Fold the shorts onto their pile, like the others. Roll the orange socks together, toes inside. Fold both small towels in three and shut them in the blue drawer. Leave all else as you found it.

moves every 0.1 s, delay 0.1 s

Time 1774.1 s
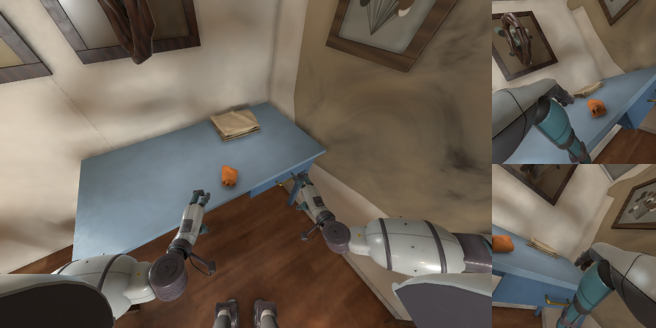C550 R560663349485577563493436577119t522488652i530628654m506628655e663579260 L462651320510582556506556417117t521512652i529378656m506372654e347602242 E500550

hold
hold
hold
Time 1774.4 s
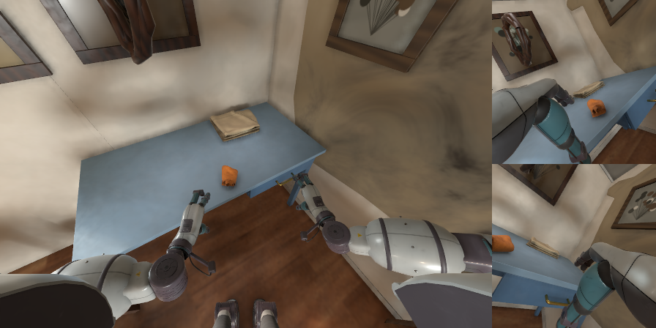C550 R560663349485577563493436577119t522488652i530628654m506628655e662579260 L462651320510582556506556417117t521512652i529378656m506372654e347602242 E500550

done
